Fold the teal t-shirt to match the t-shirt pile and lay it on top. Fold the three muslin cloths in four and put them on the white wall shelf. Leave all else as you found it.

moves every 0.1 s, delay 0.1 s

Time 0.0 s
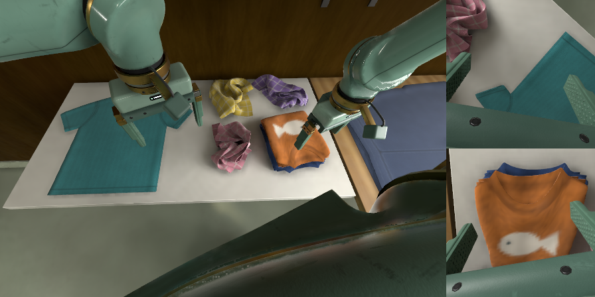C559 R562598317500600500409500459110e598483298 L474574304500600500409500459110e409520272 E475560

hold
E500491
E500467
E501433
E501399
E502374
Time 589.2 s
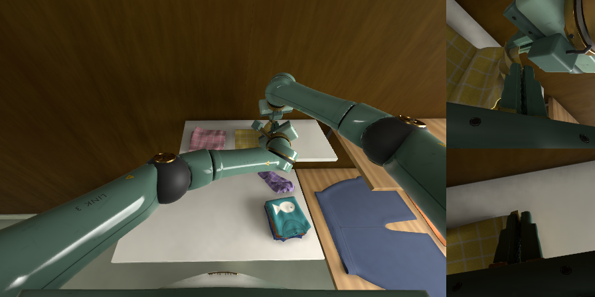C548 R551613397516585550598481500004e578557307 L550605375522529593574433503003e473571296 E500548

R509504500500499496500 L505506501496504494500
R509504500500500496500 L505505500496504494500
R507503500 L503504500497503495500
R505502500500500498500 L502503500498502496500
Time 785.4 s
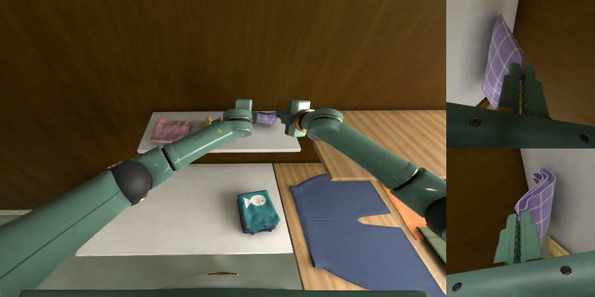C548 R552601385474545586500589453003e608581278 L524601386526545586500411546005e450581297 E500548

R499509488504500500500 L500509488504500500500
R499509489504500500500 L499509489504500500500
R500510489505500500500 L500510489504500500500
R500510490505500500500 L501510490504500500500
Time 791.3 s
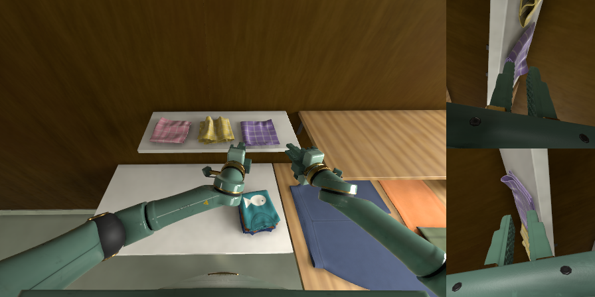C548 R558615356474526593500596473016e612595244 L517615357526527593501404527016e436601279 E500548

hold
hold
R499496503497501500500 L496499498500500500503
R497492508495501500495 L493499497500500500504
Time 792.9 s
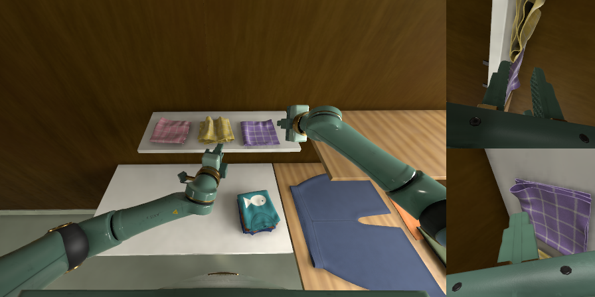C548 R552605382481565574500575434000e602580284 L497614354523523595500403523026e416601273 E500548

R496501527489501499500 L480501500501499500500
R496502523490501500500 L481501499501499500500
R498502518490501500500 L482501500501499500500
R499502513491501499500 L484501500501499500500
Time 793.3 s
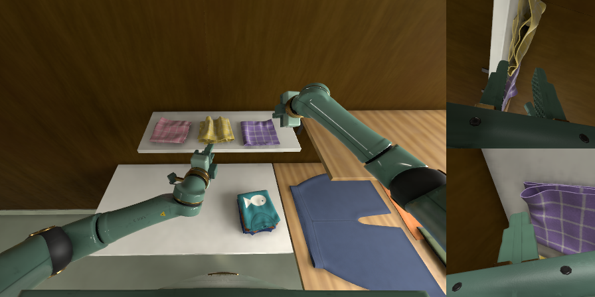C548 R550606393482576563500564423000e592574295 L489614354522521595500402522029e410600271 E500548

R499504509495501499500 L486502501501499500500
R499507506 L486503502
R500509504 L487504503
R500511503 L489504504
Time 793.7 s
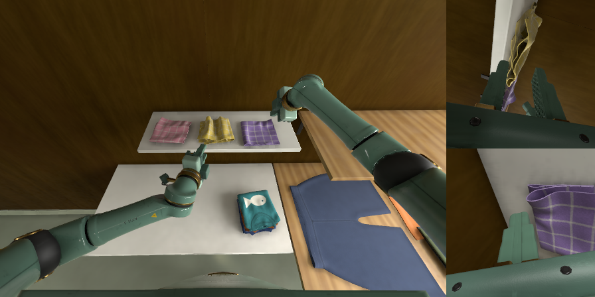C548 R550609397483580558500558419000e587572298 L482615355521520596499402521029e406598269 E500548

R500510502 L492504504
R500507501 L494503504
R500504500
hold
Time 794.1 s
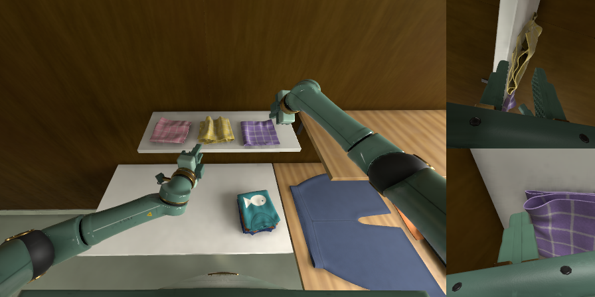C548 R550612397483580558500559419000e586573298 L479617356521520596499402521029e405598269 E500548

hold
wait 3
R500501499
R500503499
R500504499
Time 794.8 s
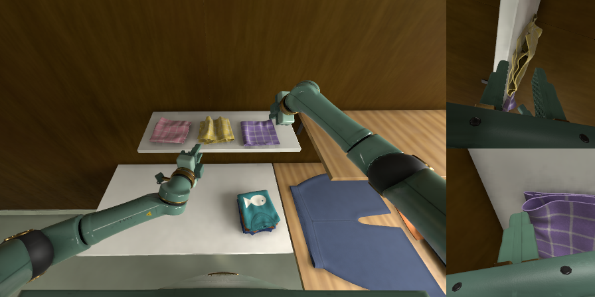C548 R549613397483580558500559419000e586573298 L479617357521520596499402521029e405598269 E500548

R500505500
R501505500
R501504499
R500504499
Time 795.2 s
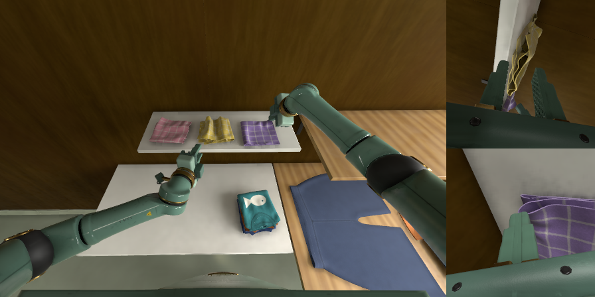C548 R550615397483580558500559419000e586574298 L479617356521520596499402521029e405598269 E500548

R500504499
R500505500
R500504500
R500504499
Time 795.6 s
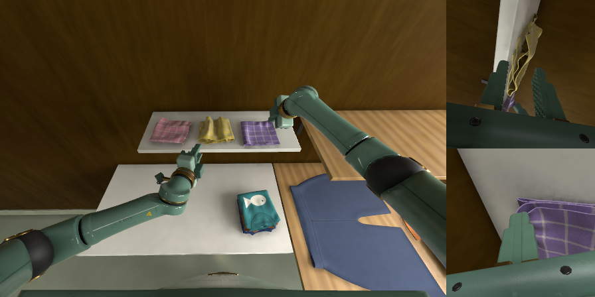C548 R550617397483580558500559419000e585574298 L479617357521520596499402521029e405598269 E500548

R500504499
R500504500
R500504500
R500504500
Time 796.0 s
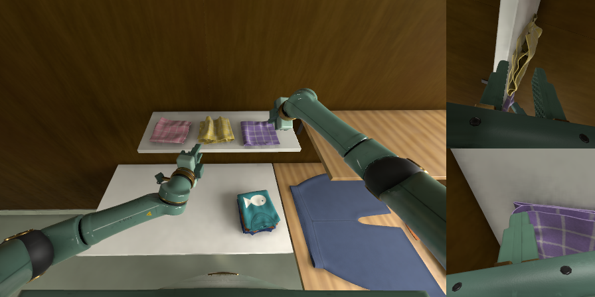C548 R550619398483580558500559419000e585575297 L479617357521520596499402521029e405598269 E500548

R500504499
R500504499
R500504499
R500504499
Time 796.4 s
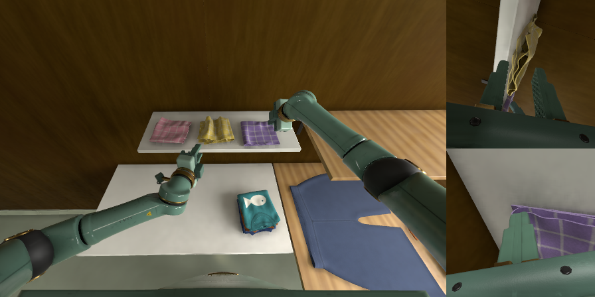C548 R550620398483580558500559419000e584575297 L479617357521520596499402521029e405598269 E500548

hold
R500500500
hold
hold
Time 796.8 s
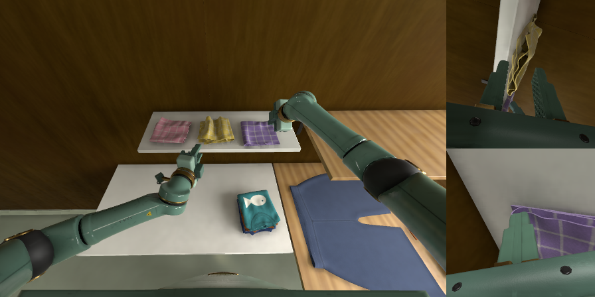C548 R550620398483580558500559419000e584575297 L479617357521520596499402521029e405598269 E500548

hold
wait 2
R500498499
R500495499
R500491499
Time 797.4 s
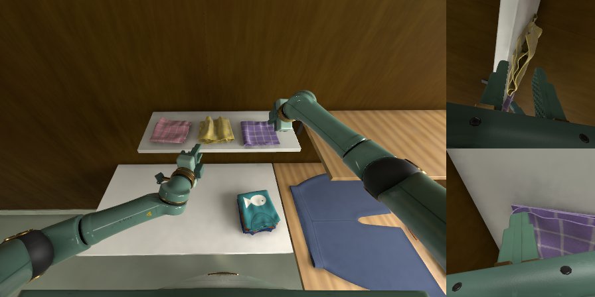C548 R550620397483580558500559419000e585575297 L479617357521520596499402521029e405598269 E500548

R500486499500499500500
R499483497502499500500
R499482495505500500500
R500482489508500500500
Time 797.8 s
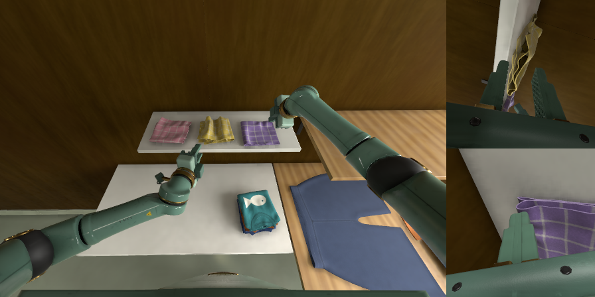C548 R550614397483579559500560420000e588575296 L479617356521520596499402521029e405598269 E500548

R500481483510500500500
R500480476511499501500
R499478473511499501500
R499481476509500500500
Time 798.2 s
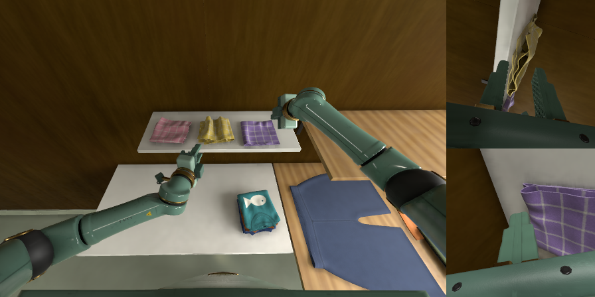C548 R550606389482569570500571430000e599578288 L479617357521520596499402521029e405598269 E500548

R499487481506500500500
R499493489
hold
hold
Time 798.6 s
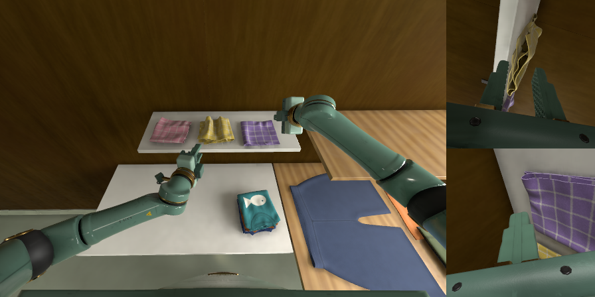C548 R549601383482564575500576435000e602580284 L479617357521520596499402521029e405598269 E500548

hold
L499499503500499498500
L497497507499497496500
L496496512499496494500
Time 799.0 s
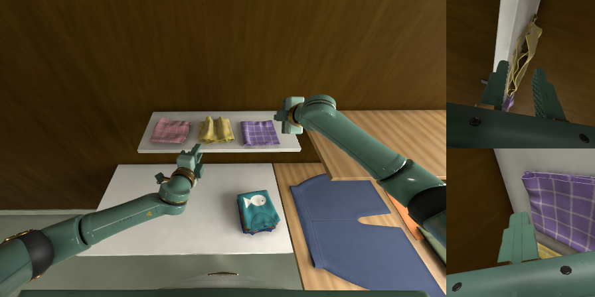C548 R549601383482564575500576435000e602580284 L479617357520520596497402521029e405598269 E500548

L496496515499495493500
L497497516499494492500
L497498514498494493500
L499499512499497496500
